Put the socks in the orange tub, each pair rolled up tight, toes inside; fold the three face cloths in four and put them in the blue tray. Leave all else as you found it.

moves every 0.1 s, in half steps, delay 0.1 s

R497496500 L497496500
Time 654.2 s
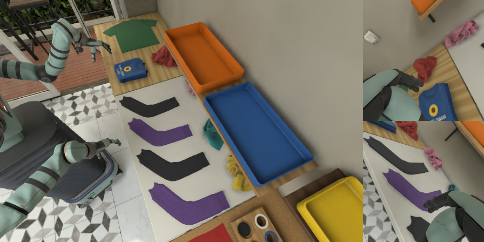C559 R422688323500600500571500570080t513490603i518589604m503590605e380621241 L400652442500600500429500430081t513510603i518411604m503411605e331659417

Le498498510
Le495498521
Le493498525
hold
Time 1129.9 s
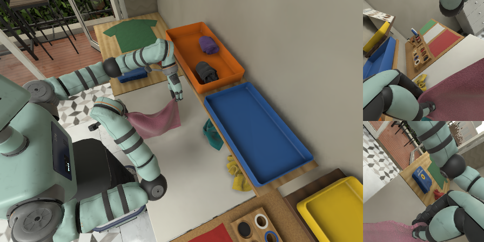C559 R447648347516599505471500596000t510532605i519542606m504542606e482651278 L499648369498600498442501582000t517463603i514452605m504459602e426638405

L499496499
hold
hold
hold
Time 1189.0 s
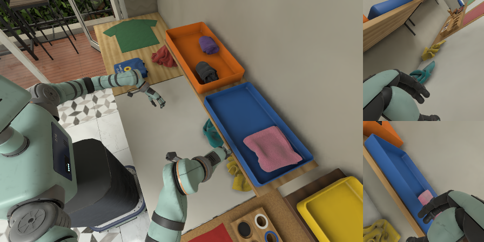C559 R535634296529595512577469555034t513516604i518562605m504563605e477612209 L473698394520596482410525536030t512482604i518439605m503439605e374680416

R497504500e506514503 L497494500
R499514501e510526505 Le505508506
R500522500e511536503 Le508514509
R500524500e511540503 Le509516513
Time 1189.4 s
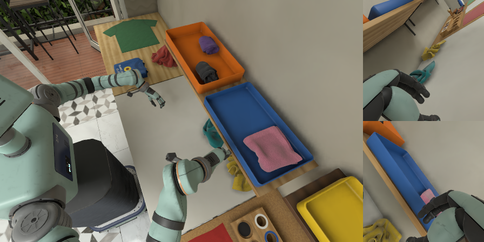C559 R535636296529595512577469555034t513516604i518562605m504563605e478615209 L473698394520596482410525536030t512482604i518439605m503439605e374681416

R500530500e511546503 L499494499e511518517
R499532499e514548503 L499492499e512518522
R499534499499500501500e514550503 Le513520523
R499536499e514552503 Le513520523
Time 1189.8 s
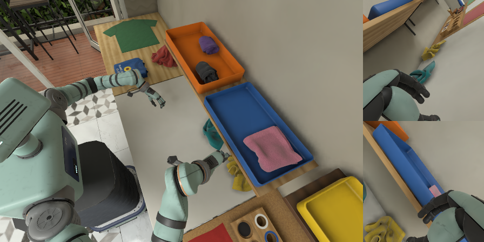C559 R535644296529595512578469555034t513516604i518562605m504563605e480625209 L473698394520596482410525536030t512482604i518439605m503439605e376685420

R497536500e513552502 Le513520523
R496534498e513552502 Le515520522
R496532498e513550502 Le513518520
R496528498e511544501 L499496499e512516519
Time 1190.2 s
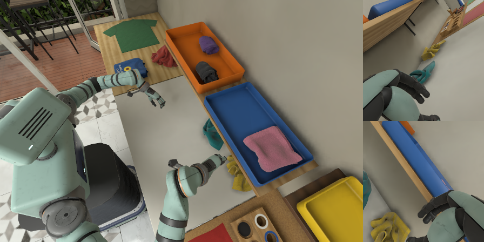C559 R535653296529595512578470555034t513516604i518562605m504563605e482636209 L473698394520596482410525536030t512482604i518439605m503439605e378689425

R496522498e510538502 Le512514516
R497516497500500497500e510532502 L497498500e511512512
R496510498e507524502 L497500500e508510509
Re506516503 Le507508505
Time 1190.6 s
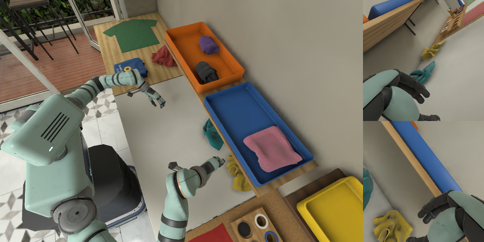C559 R535658296530595512577469555034t513516604i518562605m504563605e484644208 L473698394520596482410525536030t512482604i518439605m503439605e380692429

R496498498
hold
hold
hold
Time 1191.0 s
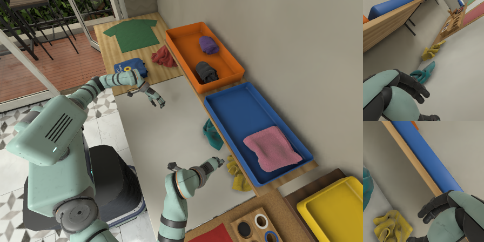C559 R535658296530595512577469555034t513516604i518562605m504563605e484645208 L473698394520596482410526536030t512482604i518439605m503439605e380692430

hold
R497532511497492500500
R496562522493482498500i500501500
R496574528490478498500t500504500i500498500m500498500
